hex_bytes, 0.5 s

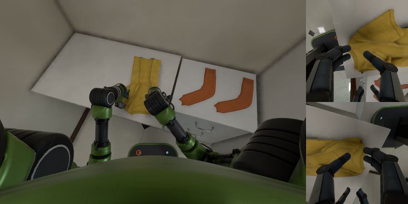R 8 681 289, -1 100 9, 5 9 -99, 29, tips 0 -24 146, 12 22 147, -12 22 147. L -161 682 308, 4 100 8, 42 -9 90, 29, tips 0 24 146, 12 -22 146, -12 -22 146. Base. Camera 1572, 0 91 40, 100 0 0

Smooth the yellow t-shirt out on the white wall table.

80C7DB7EF800800800C4C80080080080080080080080080080B81F7EF800800800C47800800800800800800800800800800800800
